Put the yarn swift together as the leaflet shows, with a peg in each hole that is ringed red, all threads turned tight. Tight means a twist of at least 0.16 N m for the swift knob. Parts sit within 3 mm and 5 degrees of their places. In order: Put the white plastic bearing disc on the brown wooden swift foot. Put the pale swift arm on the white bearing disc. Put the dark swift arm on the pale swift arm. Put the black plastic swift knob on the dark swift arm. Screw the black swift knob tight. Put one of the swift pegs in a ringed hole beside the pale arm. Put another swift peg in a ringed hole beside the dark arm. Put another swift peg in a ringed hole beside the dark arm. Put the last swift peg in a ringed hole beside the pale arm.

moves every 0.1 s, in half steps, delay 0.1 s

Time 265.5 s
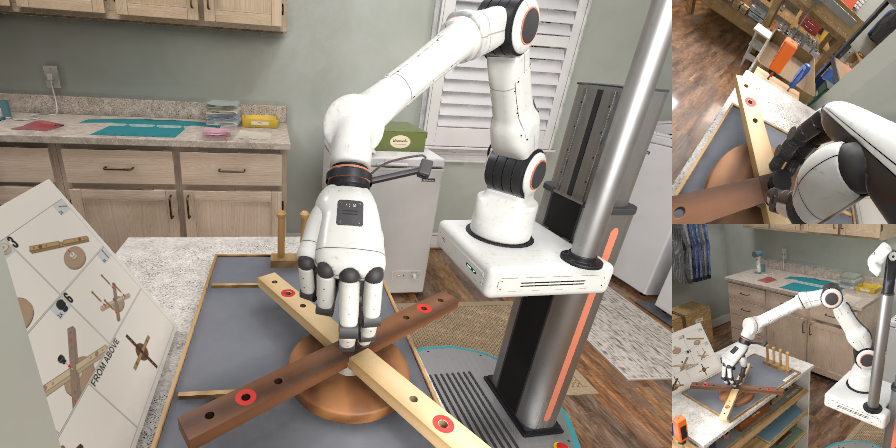C523 R509591366501600500490501400022t520542676i535583678m510588678r486558583l470558576e578484462

R502498503501544502500
R502498503501544502500
R502498503501540502500t505530490m498483493r500502499
R502498503501534502500
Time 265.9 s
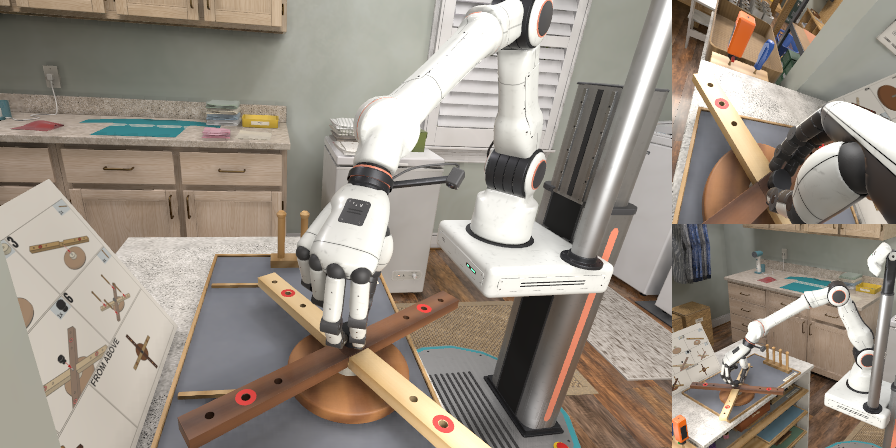C523 R509591366501600500454501411022t521543676i535583678m510589678r486559580l469559573e585480465

R502498503501532502500
R503498505501532502500
R503498505501532502500
R502498503501532502500
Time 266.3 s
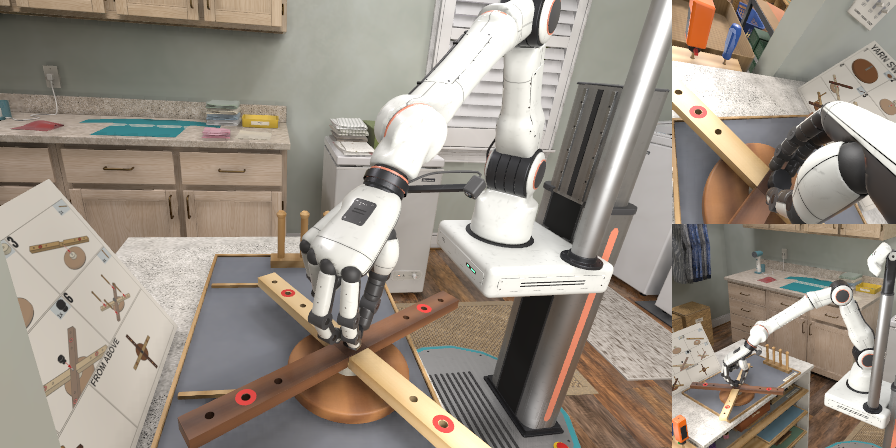C523 R509591366501600500436500423022t521543676i535584678m508588678r486560580l469559573e587479465

R502498503501536502500
R501498504500538500500
R501498504500540500500
R502498503503542501500
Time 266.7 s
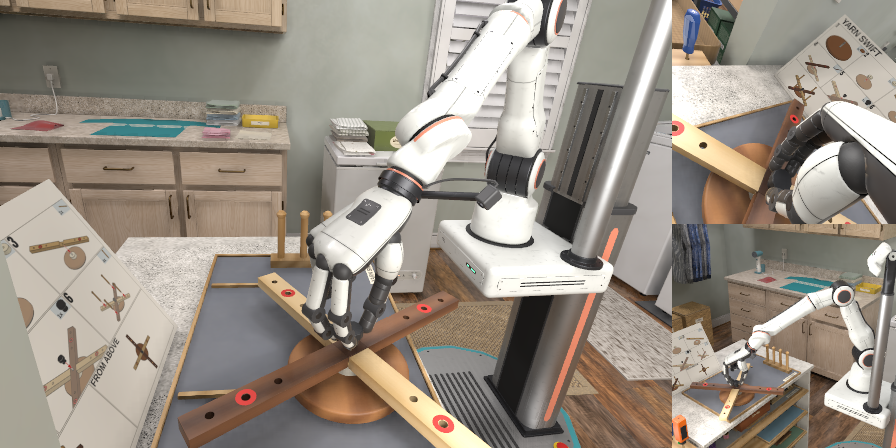C523 R509591365501600499418500442022t521543676i535584678m508588678r486560580l469559573e589479463

R502496503503542501500
R502496503501554502500
R501496504501576502500
R501496504502588499500
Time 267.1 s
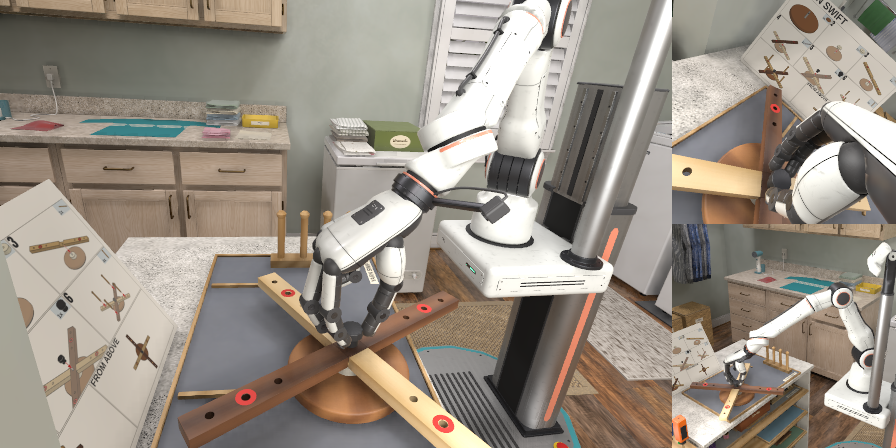C523 R509591365500600499402500481022t522543676i535584678m508588678r486560580l469559573e590482456

R501496504502592499500
R502496503503590501500
R502496503502590499500
R502496503502588499500t502530490r499501499
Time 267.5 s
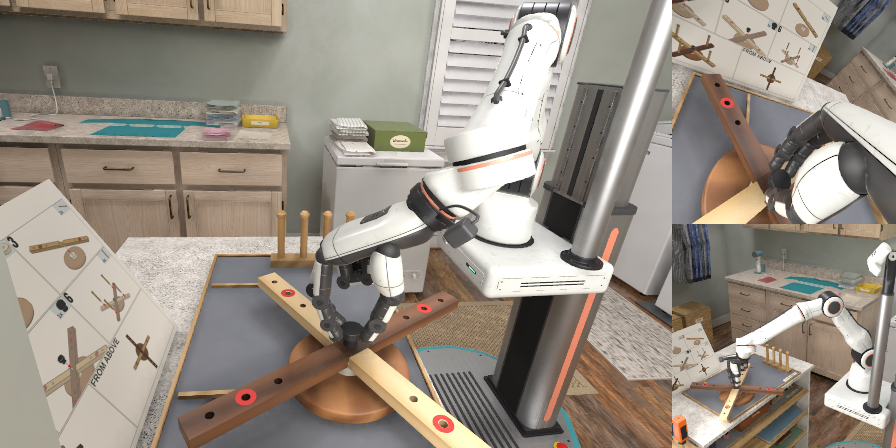C523 R508591366500600499409500541022t523542676i535584678m508588677r486560580l469559573e587490444

R502496503502580499500
R502496503501576497500
R502496503501564497500
R504496502501536497500
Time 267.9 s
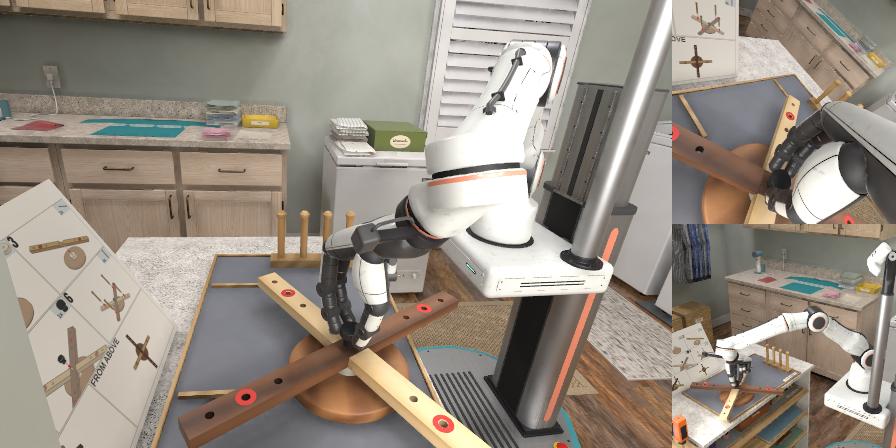C523 R508591366499600500456500590022t522542676i535583678m508588677r485561580l469559573e576510428

hold
hold
Rt502528491i496485495m500484493
Rt501514496i498493498m500492497
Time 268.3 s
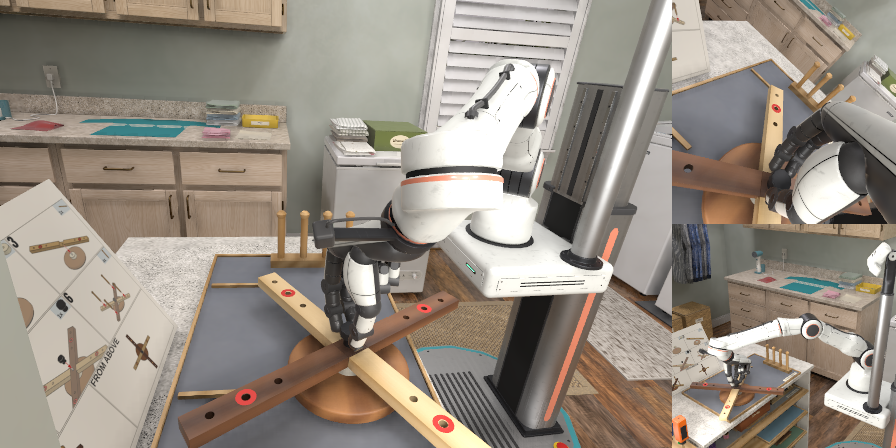C523 R508591366500600500466500594023t522542676i534584678m508588678r485561580l469559573e575513427

Rt500499500i501500500m499500500
Ri500501500m500501500
Rt500499500i500501500m500501500
Rt500498500i499501500m500501500
Rt500497500i500502499m500502499
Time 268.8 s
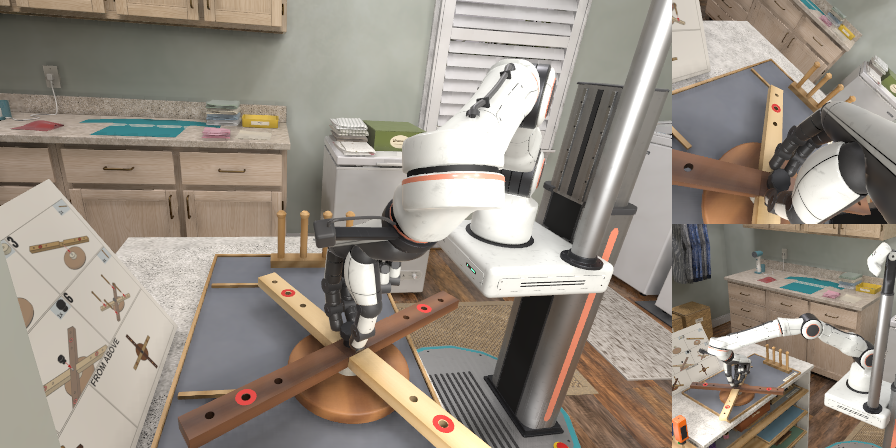C523 R508591366500600500465500594027t522540676i535587679m508591678r485561580l469559573e575513427

R502498503500500500500t500493500i500512499m500508499r500497504l500500503
Rt500496500i500513499m501507500r500497509l500499505
Ri499509499m501504500r501497509l502496506
Ri499501500r500500503l501497507
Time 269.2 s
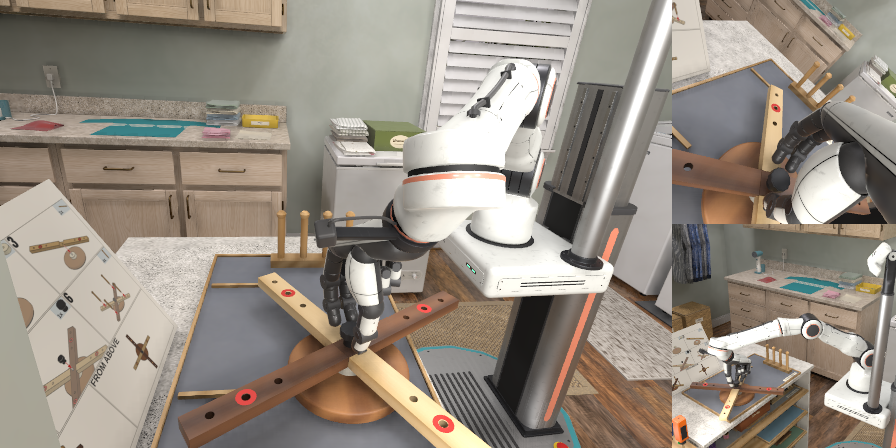C523 R508591366500600500465500594042t522535676i535599678m508598678r486557586l469558577e575513427

Ri499498500r500500503l500500504
R502500503t499501500r500500503l500501504
R502500503500480500500l501500503
R501498502500452500500r500500503
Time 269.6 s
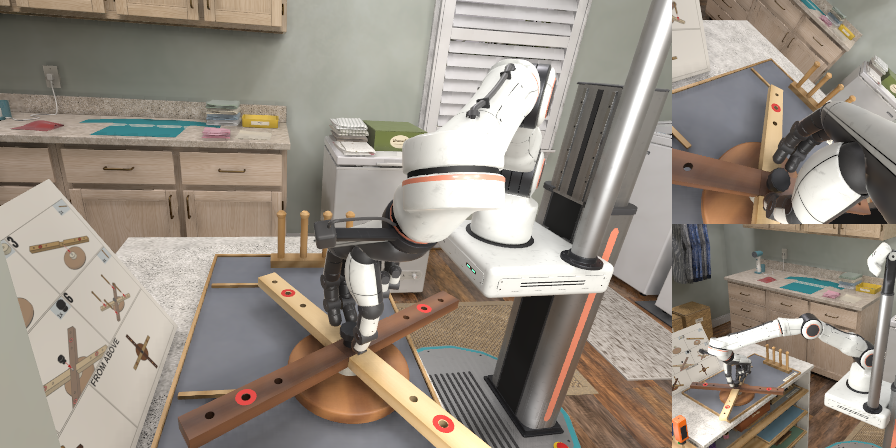C523 R508592366500600500460500592041t521536676i534598678m509597677r486557591l469556583e576511427

R503494501500432500500r500500503
R504494502498424501500
R506494501498416501500
R506494501499412503500
